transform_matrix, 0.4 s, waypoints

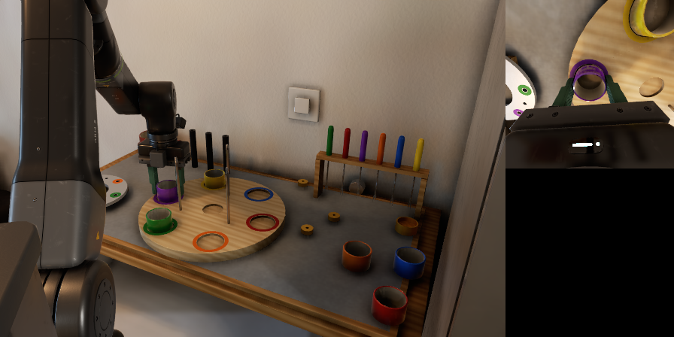R 550 -145 56, -2 1 -100, -43 -90 0, 53. Base. Camera -337 -146 511, 88 -21 -42, -23 -97 -1
matrix: 0.902 -0.431 -0.017 0.550 -0.431 -0.902 0.011 -0.145 -0.021 -0.003 -1.000 0.056; gripper: 0.053
base: 0.000 0.000 0.000

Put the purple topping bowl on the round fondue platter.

matrix: 0.902 -0.431 -0.016 0.550 -0.431 -0.902 0.008 -0.144 -0.018 -0.001 -1.000 0.050; gripper: 0.068
